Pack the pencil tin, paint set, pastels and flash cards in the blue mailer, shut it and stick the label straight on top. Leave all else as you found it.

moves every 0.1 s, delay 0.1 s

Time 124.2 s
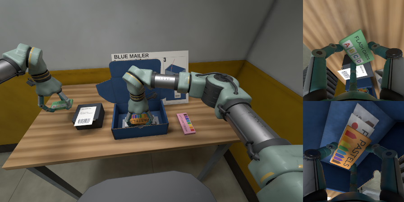C542 R488626348500600500512500401071t500450647i534521646m465520646e556565327 L394611358500600500473500596065t500548647i531481645m468481646e385551288

R501500499t500499500i501500500m499500500
Rt500498500i502501500m498501500
Rt500497500i503501500m497501500
Rt500496500i504502500m495502500
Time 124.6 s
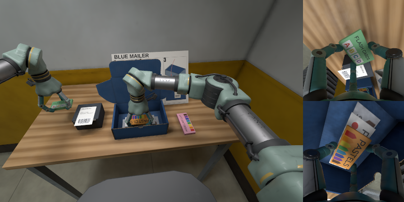C542 R488627348500600500512500401075t500447647i535522646m464522646e556565327 L394611358500600500473500596065t500548647i531481645m468481646e385551288

Rt500492500i513506500m487506500
Rt500496500m489506500
Rt500501500
Ri503501500
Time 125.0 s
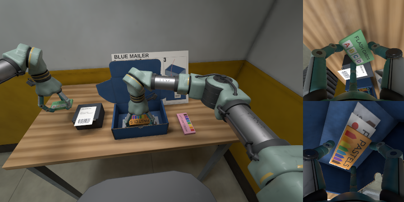C542 R489627348500600500512500401095t500441647i546527646m453527646e556565327 L394611358500600500473500596065t500548647i531481645m468481646e385551288

Rm499500500
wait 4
R503499499
R504499499
hold
hold
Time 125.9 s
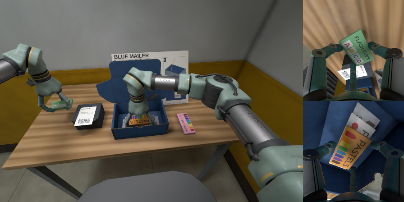C542 R489627348500600500512500401095t500444647i548528646m452528646e556565327 L394611358500600500473500596065t500548647i531481645m468481646e385551288

hold
hold
R501487499 L512498495
R501473499t500501500e498488501 L525497490500501500500
R503453498500499500500 L543496483500502500500
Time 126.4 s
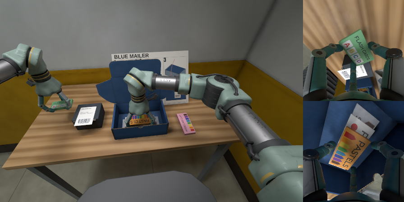C542 R489626348500600500512500401095t500444647i548528646m452528646e557564327 L396611358500600500473500596065t500548647i531481645m468481646e385551288

R505441497500498500500t500503500i498499501m503499501 L557495478500503500500
R513439495500495500500i495497500m505497500 L568494475500503500500
R520445493500492500500i497498500m503498500 L573494474500503500500
R527457491500490500500t500504500i497498500m503498500 L575494476500503500500
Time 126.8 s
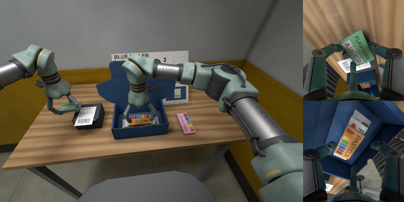C542 R491610347500600500515500401089t500447647i545526647m455526647e560553327 L412610352500600500475500597065t500548647i531481645m468481646e385551287

R530466491500489500500t500502500i497498500m503498500 L576494479500504500500
R531472493499488500500t500506500i492495500m509495500 L577494483
R532475495499487500500i496498500m505498500 L577494487500504499500
R532477498499487500500t500505500i497498500m503499500 L577495491500504499500
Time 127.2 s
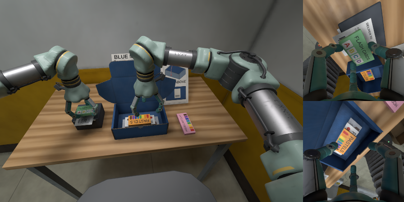C542 R498600345500600501525501403081t500450647i541524647m459524646e566547326 L433609347500600500478500598065t500548647i531481645m468481646e389552291

R532478501500487500500t500502500i497499500m502499500 L578495495500504499500
R531479504500487500500t500505499i492496499m507496499 L578494499500503500500
R531479507500487500500t500505500i496498500m504497500 L578494503500503500500
R530480509500487500500t500505500i497498500m503498500 L577495506500503500500
